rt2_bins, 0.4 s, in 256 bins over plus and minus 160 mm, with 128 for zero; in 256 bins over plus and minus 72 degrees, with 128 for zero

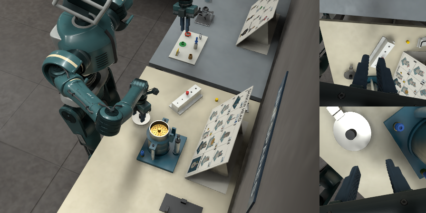R 310 -96 972, -3 -3 -100, 92 -39 -2, 46. L 361 354 1166, 15 -22 -96, 98 -11 18, 15. Base. Camera 722 -957 2294, -21 57 -79, 92 38 3

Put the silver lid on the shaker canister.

0 120 178 94 130 125 144 149 128 128 128 128 128 128 221 128 128 128
